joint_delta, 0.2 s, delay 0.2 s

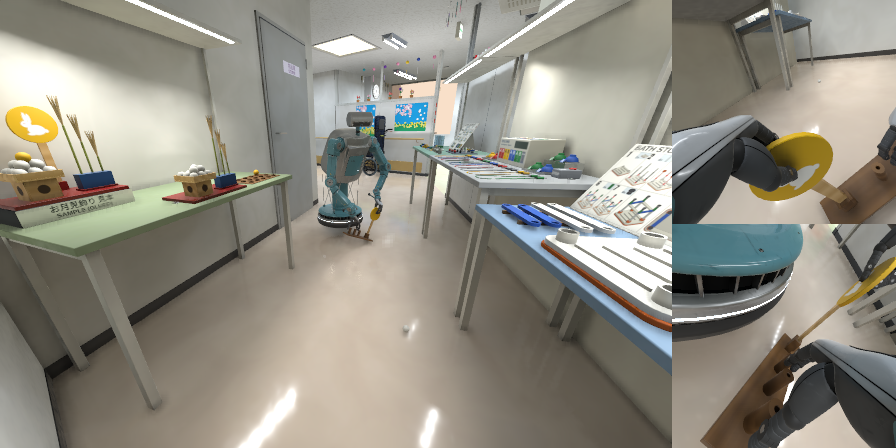R joints 21 11 -34 57 34 -37 -70, 316 -156 177, -6 -30 -95, 15 94 -31, 96, tips 16 -12 123, 21 105 124, 4 106 125. L joints 43 38 -97 81 -67 -30 154, 370 117 279, -4 -47 -88, -98 17 -5, 4, tips 14 -38 124, 21 -56 125, 4 -57 125. Torso joints 17. Base. Camera 1681 -1709 1036, -66 65 -37, 70 71 -1

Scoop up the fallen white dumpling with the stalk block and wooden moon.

R511496496465523519476500t499499500i500500500m500500500 L500500500498499500501496t502481493i499514494m501507497
